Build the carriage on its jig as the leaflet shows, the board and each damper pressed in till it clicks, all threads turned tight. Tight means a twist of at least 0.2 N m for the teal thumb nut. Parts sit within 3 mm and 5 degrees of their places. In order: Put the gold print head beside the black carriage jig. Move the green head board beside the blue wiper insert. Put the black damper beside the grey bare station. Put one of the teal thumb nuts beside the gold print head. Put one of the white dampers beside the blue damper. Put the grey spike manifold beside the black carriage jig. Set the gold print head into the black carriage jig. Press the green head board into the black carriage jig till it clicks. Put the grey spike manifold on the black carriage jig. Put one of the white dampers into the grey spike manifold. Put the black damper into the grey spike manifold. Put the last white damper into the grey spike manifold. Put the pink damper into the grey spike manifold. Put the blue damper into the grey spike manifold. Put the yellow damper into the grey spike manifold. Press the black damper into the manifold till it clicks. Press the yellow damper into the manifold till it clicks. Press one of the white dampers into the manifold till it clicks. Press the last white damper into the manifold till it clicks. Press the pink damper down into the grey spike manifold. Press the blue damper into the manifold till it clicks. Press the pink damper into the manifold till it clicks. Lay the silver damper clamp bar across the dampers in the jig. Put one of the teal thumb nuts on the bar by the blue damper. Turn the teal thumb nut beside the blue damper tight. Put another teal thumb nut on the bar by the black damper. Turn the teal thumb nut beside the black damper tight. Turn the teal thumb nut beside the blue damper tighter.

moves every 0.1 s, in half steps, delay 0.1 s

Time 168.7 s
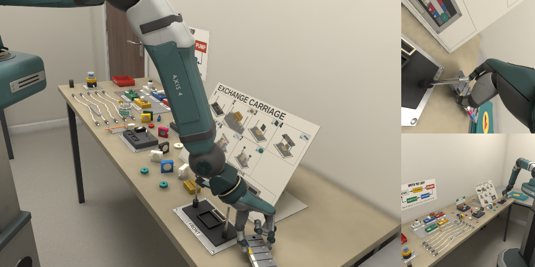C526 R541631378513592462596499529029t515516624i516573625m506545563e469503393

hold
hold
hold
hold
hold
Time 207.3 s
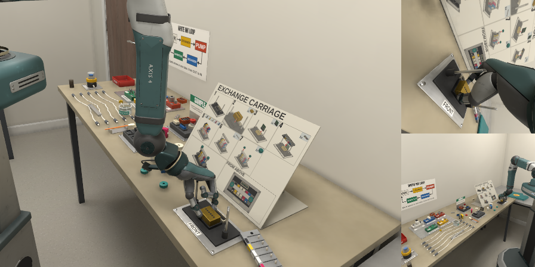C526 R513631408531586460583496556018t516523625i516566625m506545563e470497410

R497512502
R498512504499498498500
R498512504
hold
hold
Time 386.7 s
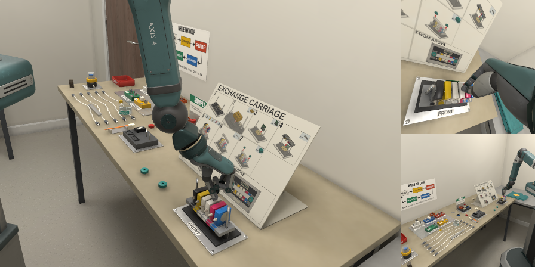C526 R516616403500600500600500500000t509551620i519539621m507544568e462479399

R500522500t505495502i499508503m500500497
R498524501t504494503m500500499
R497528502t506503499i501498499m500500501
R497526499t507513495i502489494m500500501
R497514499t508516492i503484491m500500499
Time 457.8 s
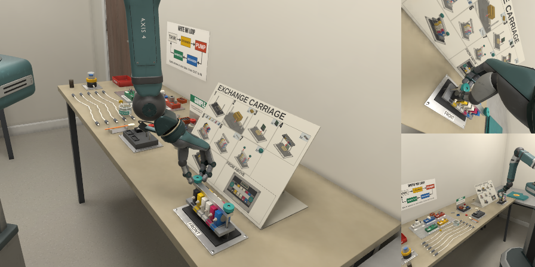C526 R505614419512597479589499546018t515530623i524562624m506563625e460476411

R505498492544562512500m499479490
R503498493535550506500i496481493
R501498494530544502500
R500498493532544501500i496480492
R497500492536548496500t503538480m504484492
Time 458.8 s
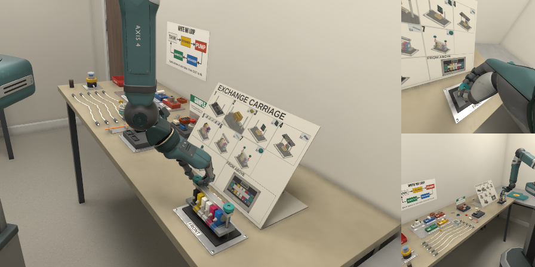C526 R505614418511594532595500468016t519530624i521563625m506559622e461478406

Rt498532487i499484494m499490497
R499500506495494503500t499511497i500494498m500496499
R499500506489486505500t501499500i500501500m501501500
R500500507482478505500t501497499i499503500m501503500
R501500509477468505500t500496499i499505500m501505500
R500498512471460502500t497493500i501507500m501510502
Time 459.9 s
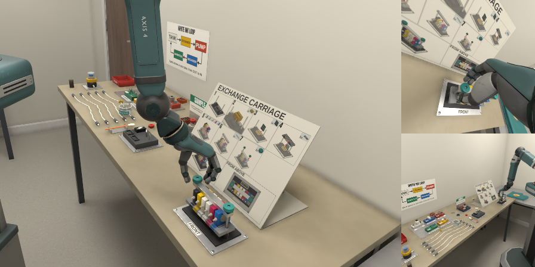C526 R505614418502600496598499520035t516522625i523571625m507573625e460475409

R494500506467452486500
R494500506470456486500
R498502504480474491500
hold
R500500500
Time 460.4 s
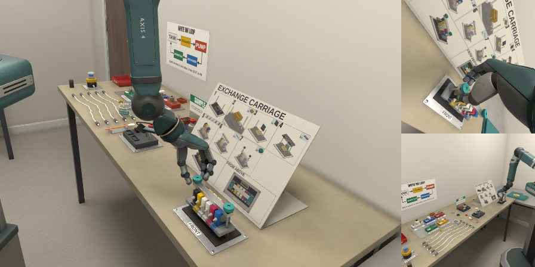C526 R505614419519594473583500556032t516524624i524570625m507570625e460476412

hold
R498500501499498498500t499505500i500495500m500496500
R497500502490486492500
R495500503481474486500i500495500m500496500
Rt500504500i500495500m500496500
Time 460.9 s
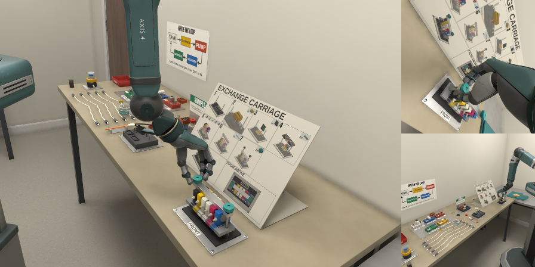C526 R505614419522593470580500560025t515527624i524567625m507567625e460477412

R500500500499498498500t500505500i500495500m500496500
R502500499504504502500t500499500i500497500m500501500
R502500499506508506500t501516495i499493497m499493497
R503500498518524513500t503531487i497485494m499486493
R507498496529542519500t506542478i496480491m499480490
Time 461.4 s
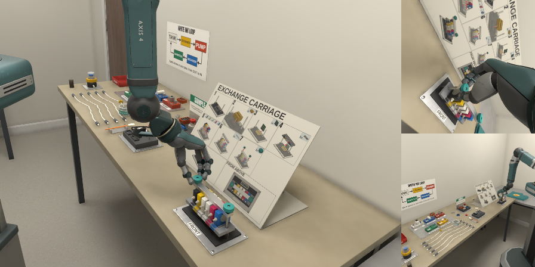C526 R505614419526591469578500563021t515529625i524563626m507565625e460477413

R507496493542558521500
R507496493548570519500i497480492m498480491
R505498492544562512500
R503498493535550506500
R503498493530544502500
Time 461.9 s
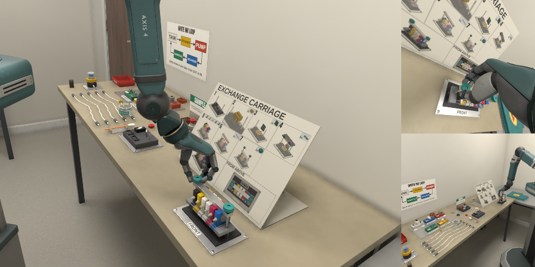C526 R505614419501600498599500517016t514532623i523562625m504563624e459475409

R502498492531544499500t507538480i497478491m502482492
R499500491537548495500
R497500492541550493500
R497502495527534494500
R499502498t505540479m500484493
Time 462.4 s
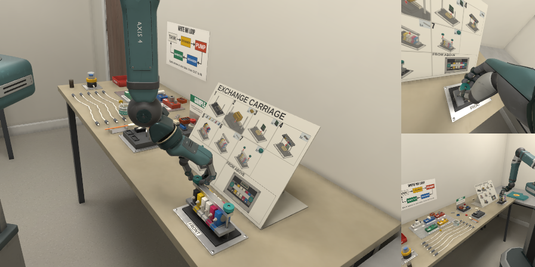C526 R505614418508595529596499473016t515531624i525562625m505562623e461477406

hold
hold
R499500503495494503500t502522492i498489496m500492498
R500500504489486505500t499500500i499500500m500499500
R502500506482476505500t500498500i500502500m500502500
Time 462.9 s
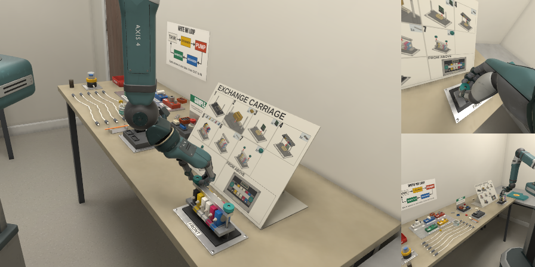C526 R505614418510595531595500470016t516531624i525562625m506562622e461478406

R500498507474468505500t499497500i500504500m500504501
R501498509469460503500t499493499i500507499m500509501
R501500509465452501500i499507500m500511502
R501500509464450499500t500496500i499505500
R498498508465450497500t500500501i499501500m500500501
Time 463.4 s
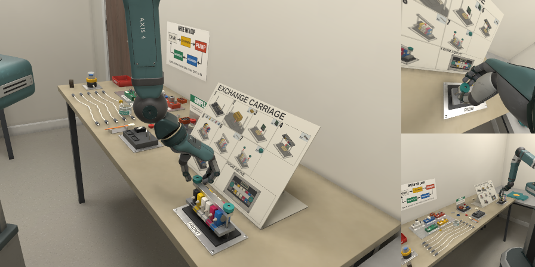C526 R505614418501600509600499501031t515523624i525569625m506570624e460476408

R498498508467450493500i500499500
R495500508466452488500
R494502506467454486500t500501500
R494502506470458486500
R498502504480474491500
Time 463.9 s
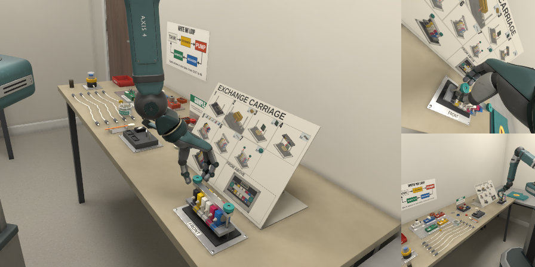C526 R505614419512597479589499546032t515523625i524570625m506570625e459475411

R498500501493490497500
R500500500
hold
hold
hold
R498500501489486490500t500506499i500496500m500496500
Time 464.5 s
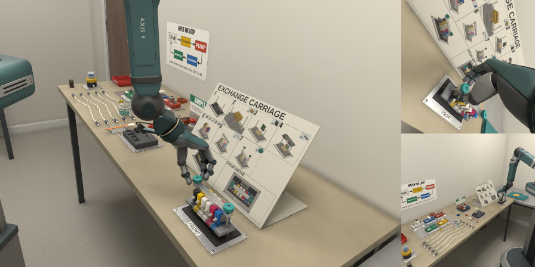C526 R505614419519594472583500556032t515524625i524570625m506570625e459476412

R497502502480474484500t500506499
R497502502486482490500t500505500i500495500m500496500
R498502501497498499500t500498500i500495500m500496500
R502500499504506502500i500495500m500496500
R503498501508510505500i500495500m500501500
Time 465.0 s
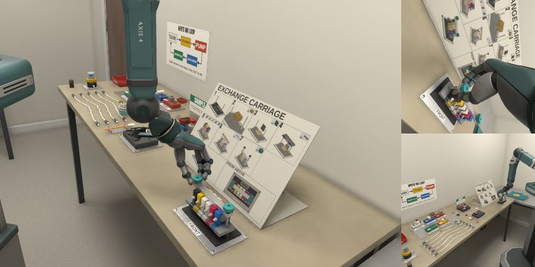C526 R505614419527591468576500564023t515526624i524563625m506565625e460477413

R503498498518522513500t501509498i499497499m500498499
R504498495529540519500t502526492i498490496m500490496
R505498492543558522500t503532488i497487494m499486494
R506498491548570519500t503524491i498488495m499489495
R506498491544562512500t504527489i497487495m499486494
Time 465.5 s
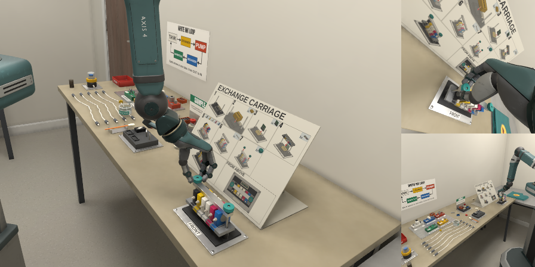C526 R505614419506599487594499534017t514531623i524561625m506564624e459475411

R503498491535550506500t505531487i497485494m500484493
R502498492532544501500t506535484i497484493m500483492
R501500490532544501500t507538481i497482492m499481491
R498500489537550498500
R495502489541552493500
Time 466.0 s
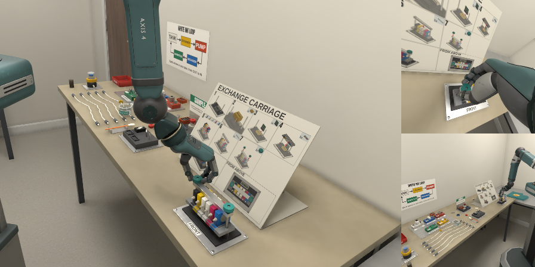C526 R505614419502598518599500488016t514531624i524560624m506563623e460476408

R496502491526534493500m499482492
R497502495511512498500
Rt505539480m500484494
hold
Rt503531487i498487495m500488496
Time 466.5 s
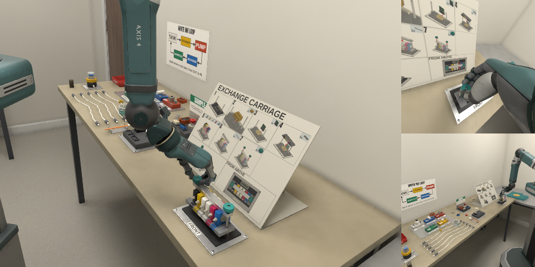C526 R506614419511594532595500468016t517530624i524560624m506562622e461478406

R497500499494494502500t500511497i499495498m499496499
R498498501488486503500t499499500i500501500m499501500
R498498501482478505500t499497500i499503500m499503500
R499498503475470506500t499496500i500504500m499505501
R502498506469460503500t498494500i500506500m500508502
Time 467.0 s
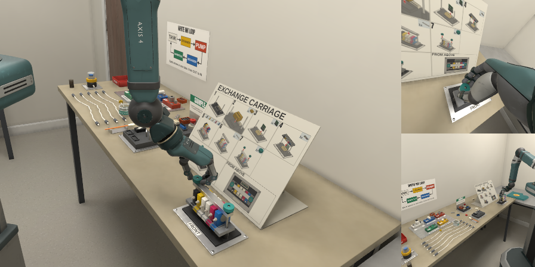C526 R505614418505597524598500480022t517527624i524564625m505564622e461477406

R501500509464452499500t498495500i500506500m501506502
R500500507463450498500t499498500m501501502
R498500508465450497500m501499501
R498500508467450493500
R497500507466452488500
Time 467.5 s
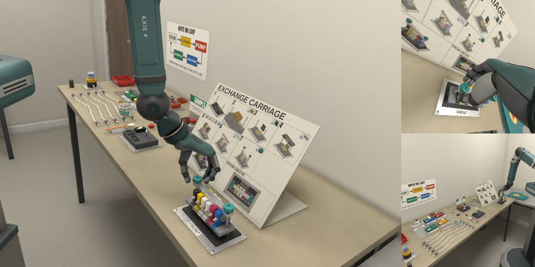C526 R505614419504599490596499529032t515523624i524570625m506569625e459475410

R494500506467452486500m500501500
R494502506470456486500
R498502504480474491500
hold
hold
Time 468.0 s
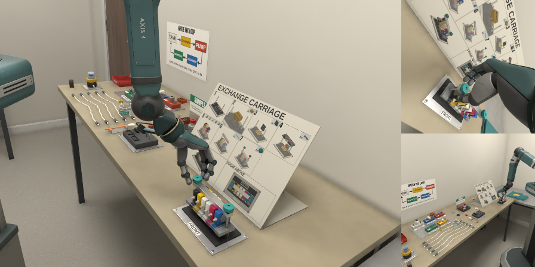C526 R505614419519594472583500556032t515523624i524570625m506570625e460476412

R497500502490486492500t500505500i500497500m500496500
R493500504481474486500
R495502503486482490500i500497500m500496500
R500502500499498498500t500504500i500497500m500496500
R502500499504506502500i500497500m500496500
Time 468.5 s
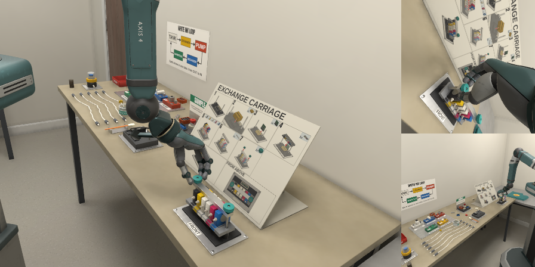C526 R505614419528590467576500565024t516528624i524567625m506566625e460478413

R502498499506510506500t499499500i500497500m500496500
R503498498518522513500i500497500m500501500
R507498496529540519500i500496501
R506498491542558521500
R506498491548570519500t501507499i499498500m500496499
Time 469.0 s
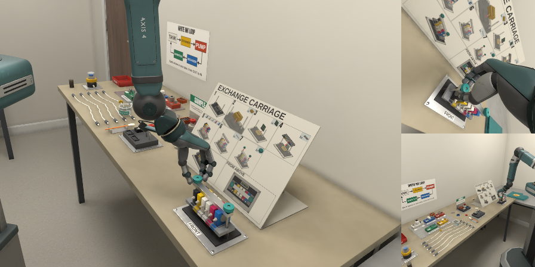C526 R505614419512597479589499546023t515527624i524563626m506566625e459476411

R503498493544564512500t502521494i498492496m500490496
R500498493535550506500t503528490i498488495m499487495
R500500493530544502500t504529488i498487494m499485493
R499500491531544499500t505532486i498485494m499483492
R498500489536548496500t506535483i497485493m499481491
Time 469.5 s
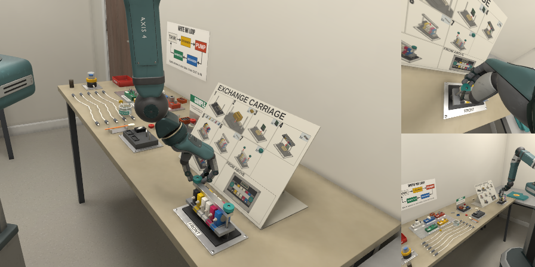C526 R505614419501599513600499496017t514531624i524560624m506564624e460476408

R495502489539550494500t507539480i497483493m499480491
R496502491527534494500
hold
Ri496485493
hold
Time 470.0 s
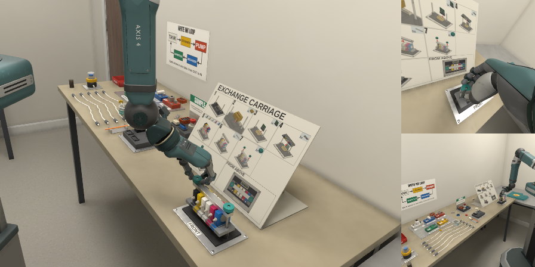C526 R505614419512594532595499469016t514531624i525559624m505563623e461478406

R497502495499500503500t505531486i497489495m500485494
R498502497495494503500t501511497i500496499m500495499
R498502497489488505500t499499500i501500500m500501500
R500500500483478506500t499497500i501502500m499503501
R499500503475470506500t499496499i500504499m499506500
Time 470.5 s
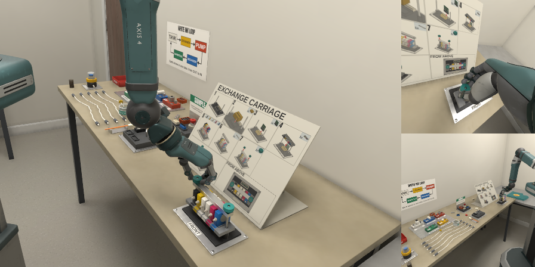C526 R505614418508596528597499475020t515528624i525561625m506564623e461477406

R499500506469460503500t499494499i500508500m500510501
R500500507465452501500t500495500i499508501m501511502
R501498509464450499500t501498501i498507501m501504502
R499498510465448497500i498502501m501499501
R497500509464450492500m500495500
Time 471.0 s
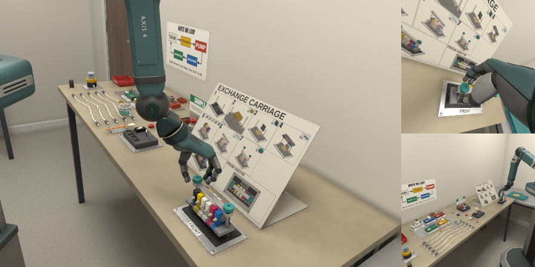C526 R505614418501600499599499515036t515522624i524571625m506574625e460475408

R495502508466452488500t500501500
R494502506467454486500
R496502505470458486500
R499500503480474491500
hold
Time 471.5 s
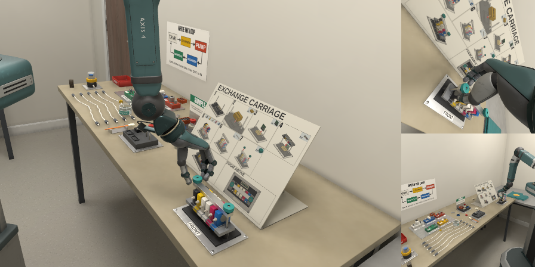C526 R505614419518595473584500555032t515523625i523570626m506570625e459476411

R500500500
R498500501500500500500
R498500501499498498500t500505500i500494500m500495500
R497502502489484490500
R495504503481474486500t500505500i500493500m500495500
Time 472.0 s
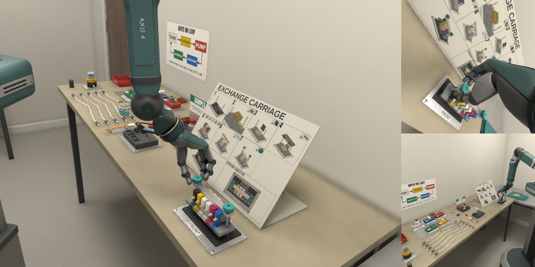C526 R505614419521594472582500558027t515525625i523567626m506567625e459476412

Rt500505500i500493500m500495500
R500500500497498499500t500500499i500493500m501500500
R502500499504504502500t501509497i500495498m500496498
R502500499508510505500t503525491i498488495m499489495
R502498496518524513500t504538483i497482491m499482491
